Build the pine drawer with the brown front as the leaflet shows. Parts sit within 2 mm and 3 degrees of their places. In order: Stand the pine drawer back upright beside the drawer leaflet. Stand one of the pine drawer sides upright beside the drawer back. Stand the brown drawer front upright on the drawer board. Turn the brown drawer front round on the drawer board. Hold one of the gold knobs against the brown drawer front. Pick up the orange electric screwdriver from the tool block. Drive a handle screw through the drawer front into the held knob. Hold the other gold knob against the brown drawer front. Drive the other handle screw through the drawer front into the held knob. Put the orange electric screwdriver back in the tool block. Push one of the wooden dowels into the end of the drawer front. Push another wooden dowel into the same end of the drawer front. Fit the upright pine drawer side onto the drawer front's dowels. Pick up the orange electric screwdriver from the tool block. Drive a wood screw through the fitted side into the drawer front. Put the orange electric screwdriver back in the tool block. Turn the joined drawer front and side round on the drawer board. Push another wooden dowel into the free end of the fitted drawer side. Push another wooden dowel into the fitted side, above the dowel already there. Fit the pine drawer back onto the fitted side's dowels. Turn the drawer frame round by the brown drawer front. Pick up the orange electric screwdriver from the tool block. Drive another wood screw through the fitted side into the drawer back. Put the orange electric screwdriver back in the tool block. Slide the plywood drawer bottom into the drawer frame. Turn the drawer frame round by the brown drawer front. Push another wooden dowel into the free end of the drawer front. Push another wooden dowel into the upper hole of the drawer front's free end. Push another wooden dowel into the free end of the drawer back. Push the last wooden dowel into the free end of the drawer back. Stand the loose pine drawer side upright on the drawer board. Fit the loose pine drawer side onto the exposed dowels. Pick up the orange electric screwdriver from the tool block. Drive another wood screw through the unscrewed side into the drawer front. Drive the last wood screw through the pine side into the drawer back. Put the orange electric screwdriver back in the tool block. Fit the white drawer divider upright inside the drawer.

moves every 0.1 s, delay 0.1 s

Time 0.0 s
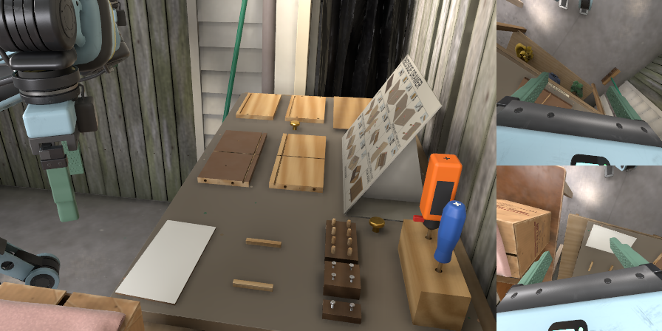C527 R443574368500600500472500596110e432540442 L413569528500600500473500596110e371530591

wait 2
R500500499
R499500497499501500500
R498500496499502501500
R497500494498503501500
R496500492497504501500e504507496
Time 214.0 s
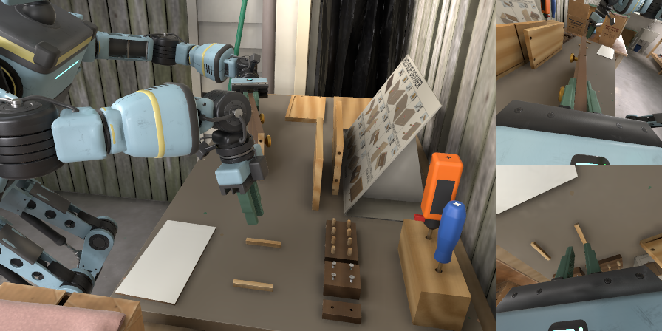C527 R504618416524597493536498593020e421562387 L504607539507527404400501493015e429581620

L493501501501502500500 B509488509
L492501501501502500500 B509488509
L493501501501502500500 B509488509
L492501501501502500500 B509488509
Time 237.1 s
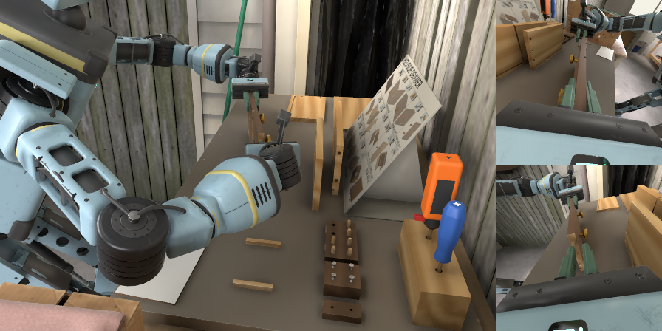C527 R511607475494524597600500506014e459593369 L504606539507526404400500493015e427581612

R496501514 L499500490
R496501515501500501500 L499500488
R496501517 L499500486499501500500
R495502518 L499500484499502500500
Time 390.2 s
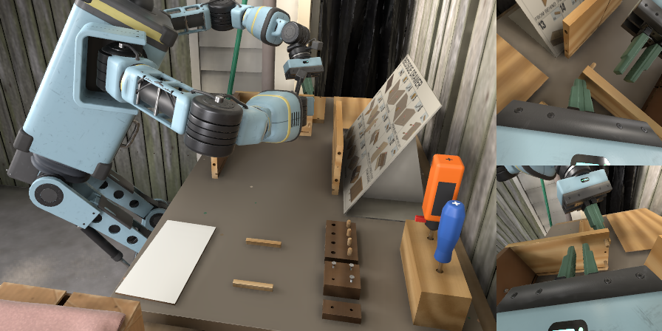C527 R533604545510522597599498490014e484575431 L549608558519580443405500469000e480554638

R485500496e497483496
R486501494e495482494
R488502493499501501500e496482496
R490503492499503501500e495484496
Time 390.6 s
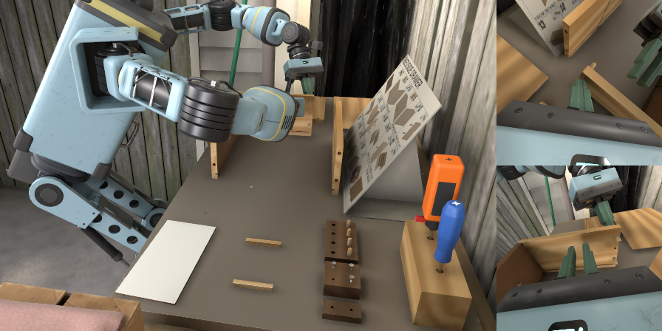C527 R527604543510521597599498490014e483568429 L549608558519580443405500469000e480554638

R491504491499503501500e494486495
R492504491499503501500e494488495
R494505492498503501500e494491495
R496504493498503501500e495492496
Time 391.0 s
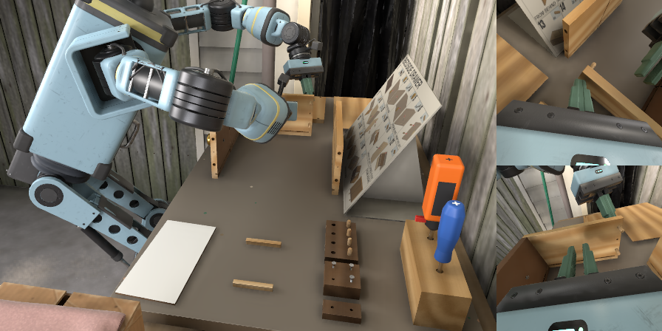C527 R523605540515523596599499485014e480562427 L549608558519580443405500469000e480555638

R496503494499502501500e497494497
R497502496499502501500e497495498 Le500499500
R499502498
R500500500500500500500
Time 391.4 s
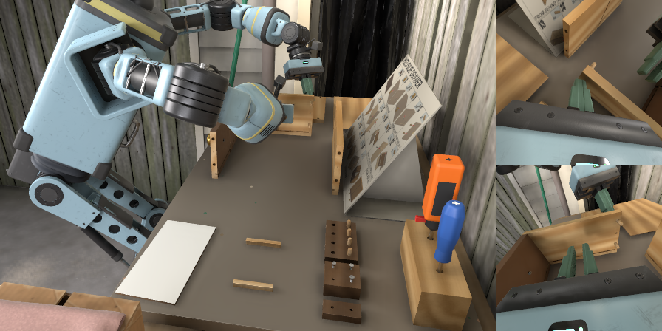C527 R521607538518525595598500482014e478559425 L549608558519580443405500469000e480554638

R500500500
hold
hold
R512481503500500500532
R525462505e506479508
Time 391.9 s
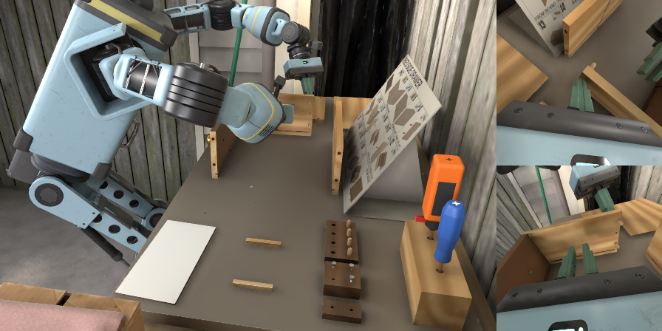C527 R522606537517525595598501482014e478559425 L549608558519580443405500469000e480554638

R532455506501502503500e506480508
R533458505503505507500e506486508
R536461502505510513500e505491506
R537469500507515519500e505494506
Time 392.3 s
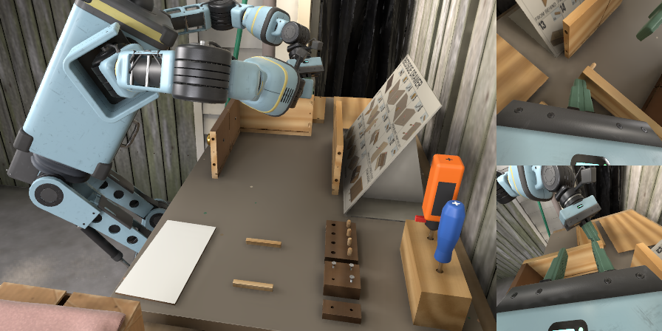C527 R536588540520523595597508477046e480551429 L549608558519580443405500469000e480554638

R534477497509517522500e504495505
R530485496510517523500
R528488494510517523500
R526491493510517523500
